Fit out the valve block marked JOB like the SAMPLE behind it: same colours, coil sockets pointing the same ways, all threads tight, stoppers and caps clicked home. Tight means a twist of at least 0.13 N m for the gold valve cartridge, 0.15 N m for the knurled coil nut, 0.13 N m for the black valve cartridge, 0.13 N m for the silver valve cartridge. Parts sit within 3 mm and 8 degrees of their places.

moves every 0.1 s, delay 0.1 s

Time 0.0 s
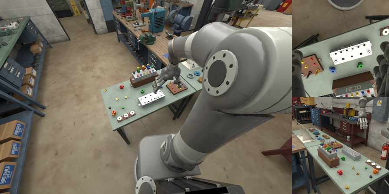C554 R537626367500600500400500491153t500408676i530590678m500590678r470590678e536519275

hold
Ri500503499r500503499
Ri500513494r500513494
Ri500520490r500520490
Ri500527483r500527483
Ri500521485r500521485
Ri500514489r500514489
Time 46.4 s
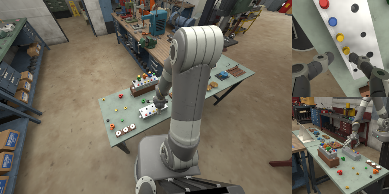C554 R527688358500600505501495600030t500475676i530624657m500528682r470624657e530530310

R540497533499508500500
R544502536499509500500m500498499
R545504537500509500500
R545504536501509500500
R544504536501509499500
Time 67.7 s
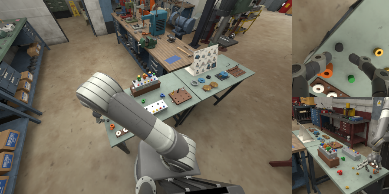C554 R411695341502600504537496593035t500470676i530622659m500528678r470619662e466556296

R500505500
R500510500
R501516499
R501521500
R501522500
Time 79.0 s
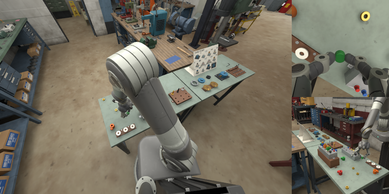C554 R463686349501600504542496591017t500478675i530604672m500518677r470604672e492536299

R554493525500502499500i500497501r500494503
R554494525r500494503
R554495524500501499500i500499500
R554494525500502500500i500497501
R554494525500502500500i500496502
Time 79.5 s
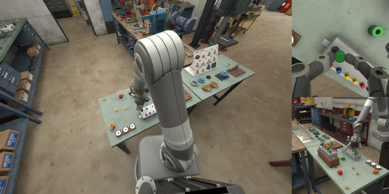C554 R493682362502600504544496590017t500478675i530599675m500518677r470595676e507532305

R554494524500502499500
R554495524
R553496525500501499500
R553498524500502499500
R549502522
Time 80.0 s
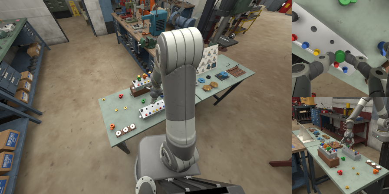C554 R523679376502600503547496588017t500478675i530595676m500518677r470595676e520532312

R543507519501501500500
R531514514501501500500
R518517509
R507514504
R502508500
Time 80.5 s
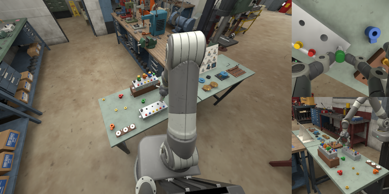C554 R540686384502600504548496588017t500478675i530595676m500518677r470595676e528537322

R501503499
R500501500
hold
hold
Rt500522491m500467485
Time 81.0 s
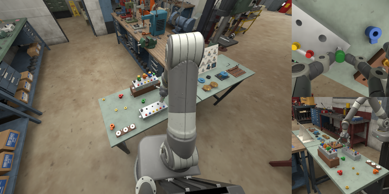C554 R541687384502600504548495587017t500478675i530595676m500518677r470595676e528539323

R500502500t500527487m500459478
R500505500t500528486m500458476
R500506500t500529486
R500505500
R500505500
R500505500
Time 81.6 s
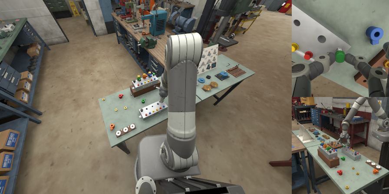C554 R541689384502600504548495588016t500479675i530595676m500518678r470595676e528540325

R500505500
R500505500
R500505500
R500506500
R500509500
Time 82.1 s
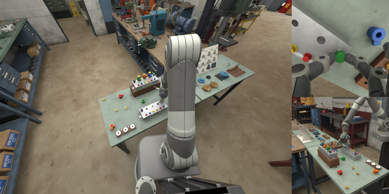C553 R541691384502600504548495587016t500479675i530595676m500518677r470595676e529541327

R500509501
R500509501
hold
R500507501
R500504501
R500503501
R500502501
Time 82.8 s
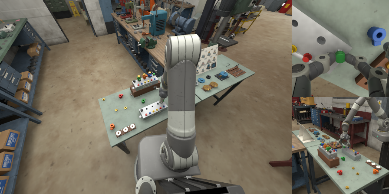C553 R541692384502600504548495587016t500479675i530595676m500518677r470595676e529541327

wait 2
R500501501t500514494m500476490
R500500501t500501500m500499500
R500496501t500499500m500501500
R501490501t500498500m500503500
R506479505500496500500t500498499m500503499
R514472511500491500500t500496500i500508496m500506500r500509496
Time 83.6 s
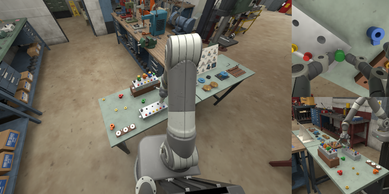C554 R541690384502600504548495588021t500476675i530595676m500520678r470595676e529540325

R527479521499483500500i500517491r500517491
R538489530499476500500i500517490r500521487
R544496535500473500500t500498501i500515490r500518487
R545499535500473500500i500512491r500512491
R545500534500472500500i500511491m500501500r500508493
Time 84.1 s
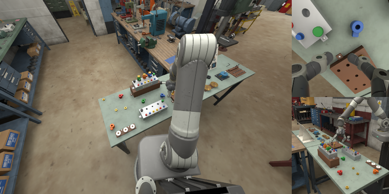C554 R557680397501600504514496599030t500472675i530613666m500526678r470616664e540541326

R544501535500472500500
R544502535501473500500i500504496r500502498
R543504534501473500500r500503497
R535512527501478500500r500503497
R525521520501484500500r500505496
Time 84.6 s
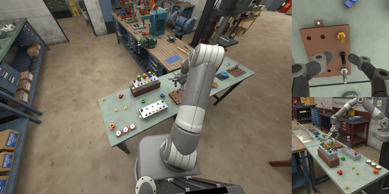C554 R581681416498600503462496592032t500471676i530624657m500526678r470620661e559555337

R513525511501491500500r500503497
R503524503
R499517499r500505496
R499509500r500505496
hold
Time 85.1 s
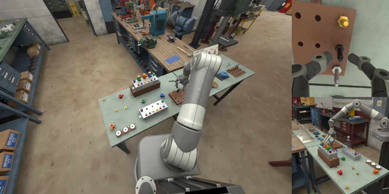C554 R588693421497600503448496585032t500471676i530624657m500526678r470619662e566566343

R500501500r500503497
Rr500502498
hold
Rt500504500m500496500
Rt500505500
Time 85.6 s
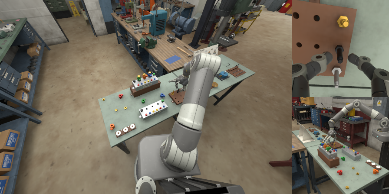C554 R588694422497600504448495585032t500471676i530624657m500526678r470624657e566566343

R500500499t500505500m500496500
Rt500505500m500496500
Rt500505500m500496500
R500500500500499500500t500505500m500496500
Rt500505500m500496500
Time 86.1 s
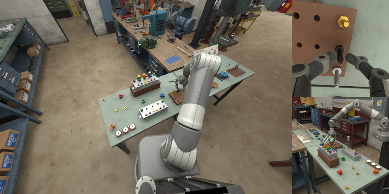C554 R588694421497600504448495585019t500478676i530624657m500521678r470625657e566566343

Rt500505500m500496500
Rt500505500m500496500
Rt500501500m500496500
R499500500500499500500t500502499i500500501m500496499r500499501
Rt500506497i500495504m500490496r500494505
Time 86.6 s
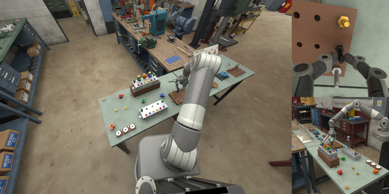C554 R588694421497600504448495585010t500483676i530624657m500517678r470625657e566566343

R500500500t500511495i500493506m500484493r500493506
R500495500t500511495i500492506m500484493r500492506
R500487500t500511496i500492506m500484493r500492506
R499473499500499500500i500492506r500492506
R497461498500497500500i500492505r500492505
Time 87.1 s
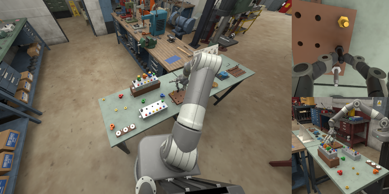C554 R588691421497600504447495585008t500484675i530616664m500515678r470615664e565565342

R490452493500488500500i500492505r500492505
R481451487499478500500i500492505r500492505
R470461479499466500500i500492505r500492505
R461476473499456500500i500492504r500492504
R458490470499451500500i500492504
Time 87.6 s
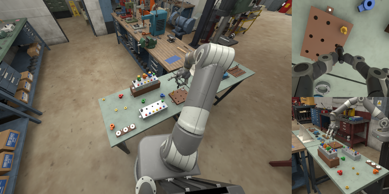C554 R579668416497600503422495562008t500484675i530604672m500515678r470603672e562549331

R456498470499450500500i500494503r500496502
R456502470499451500500i500496502r500496502
R457503470499451500500
R457503471499450501500
R457502470499450501500
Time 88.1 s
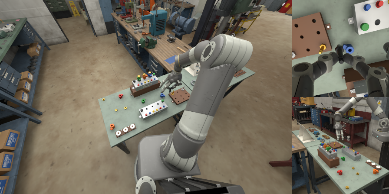C554 R556666399497600499404497473008t500484675i530595676m500515678r470595676e559539320

R456502470500451500500
R456503470500452500500
R457504470499451500500
R458505471499452500500
R461510473499455501500
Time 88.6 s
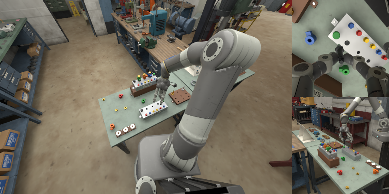C554 R532668382499600496467496406008t500484675i530595676m500515678r470595677e555534314

R465514476499461501500e507506508
R475518483499472501500e514512514
R487520491500484501500e509512515
R494516496500493501500e503508511
R497509498e501505507
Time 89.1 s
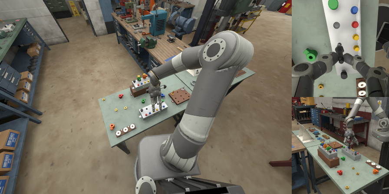C554 R516677371501600496530496405008t500484675i530595676m500515678r470595677e557538318

Re501502502
hold
hold
hold
R500501500
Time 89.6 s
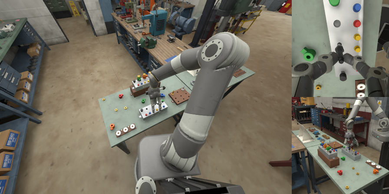C554 R515679371501600496531496405008t500484675i530595676m500515678r470595677e557539320

R501503499
R501505499
R500505499
R500505500
R500505500
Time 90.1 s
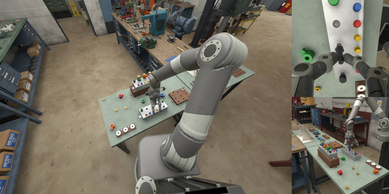C554 R515681371501600496531496405008t500484675i530595676m500515678r470595677e557540321

R500505501
R500505501
R499505500
R499505500
R499504500
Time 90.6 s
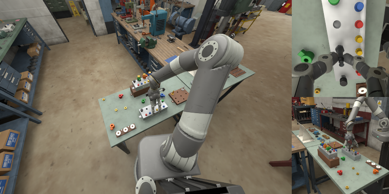C554 R515684371501600496531495405008t500484675i530595676m500515678r470595677e557541323

R500504501
R500504501
hold
hold
R500501500500509500500t500517492i500503499m500473487r500503498
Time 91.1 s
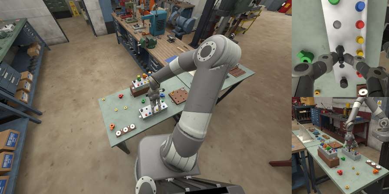C554 R515686371501600496531496405007t500485675i530595676m500515677r470595677e557542325

R501501499500522500500t500526486m500460476
R501501499500538500500t500527486i500501500m500459475r500501499
R501501499500551500500t500527486i500498501m500459475
R501501499500556500500r500498501
R500501499500557500500
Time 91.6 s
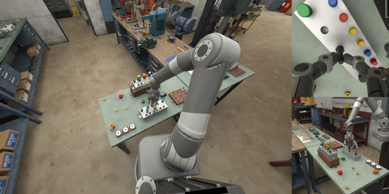C554 R515686371498600496467496406006t500485675i530597676m500514677r470596675e554540323

R500501499500557500500
R500501499500557500500
R500501499499557500500
R500501499499557500500
R499501499500557500500
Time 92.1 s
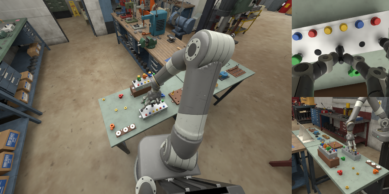C554 R516686371495600499401495487006t500485675i530596676m500514677r470595676e545536320

R499500499500557500500
R499500500500556500500
R499501500500555500500
R499500500500554500500
R499500500500554500500
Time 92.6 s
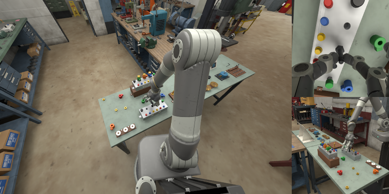C554 R516686371497600504443495582006t500485675i530596676m500514677r470595676e533534317

R499501501500555499500
R499500501500556499500
R499500501500557500500
R500500501500557500500
R500500501500556500500
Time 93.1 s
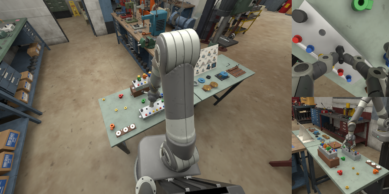C554 R515686371502600504545496589006t500485675i530596676m500514677r470595676e520534314

R500500501500556500500
R500500501500557500500
R501500501500557500500
R501500501500557499500
R501500501500557499500
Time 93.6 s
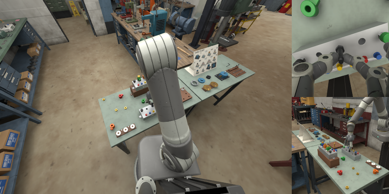C554 R515686371504600500600496500006t500485675i530596676m500514677r470595676e507537313

R501500501500556500500
R501500500500557500500
R501500500500557500500
R501500500500556500500
R501500500500557500500
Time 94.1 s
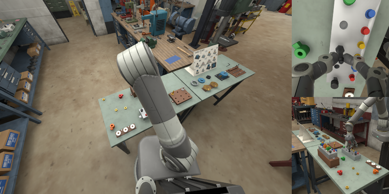C554 R515686371502600496545496411006t500485675i530596676m500514677r470595676e494542312

R501500499500556499500
R501500499500546499500
R501500499500533500500
R501500499500518500500
R500500499500506500500
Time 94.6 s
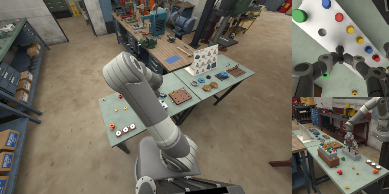C554 R516686371498600496462496408006t500485675i530596676m500514677r470595676e483549311

hold
hold
Rt500517492i500499500m500474487
R500500499500498500500t500503499i500499500m500495499
R500500499500495500500t500499500i500501500m500501500
R500500500500490500500t500498500i500501500m500502500
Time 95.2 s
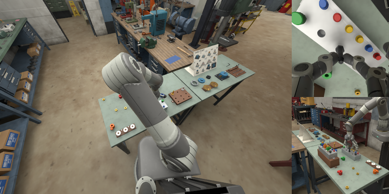C554 R515686371498600496461496408007t500484675i530595676m500515677r470595676e482549311

R500500500500479500500t500498500m500502500
R500500500500468500500
R500500500500457500500t500499499
R500500500500449500500
R500500500500447500500
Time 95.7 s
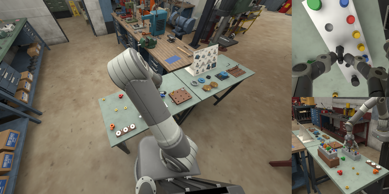C554 R516686371500600496509496401013t500481676i530596676m500517678r470595676e488545312

R500500499500447500500
R500499499500447500500t500499501i500508496r500508496
R500499500500447500500
R500500500500446500500
R500500500500446500500i500505497m500501500r500506497
